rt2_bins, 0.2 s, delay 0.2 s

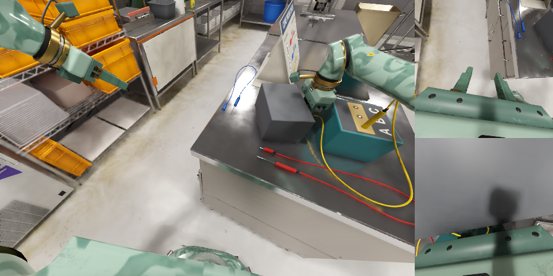R 633 -263 47, 0 2 -100, 100 9 0, 26. L 513 326 196, 52 -30 -80, -50 -87 0, 50. Base. Camera 178 12 427, 60 10 -79, 16 -99 0

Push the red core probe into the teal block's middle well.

0 128 131 135 128 128 128 194 128 128 128 128 128 128 140 128 128 128
